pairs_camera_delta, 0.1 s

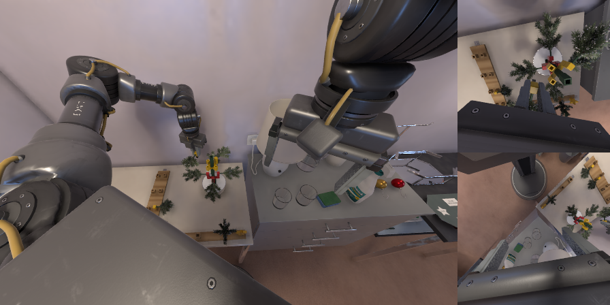R 129 33 266, 0 67 74, -88 -35 32, 110. L -159 2 750, 0 66 75, 94 26 -23, 15. Base. Camera 868, 0 -67 -74

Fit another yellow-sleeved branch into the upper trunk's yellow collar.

R: position x=+0 y=+0 z=+0 | L: position x=+41 y=+27 z=-7 rotation rx=-0.5 ry=+11.8 rz=+12.9 grip=-6
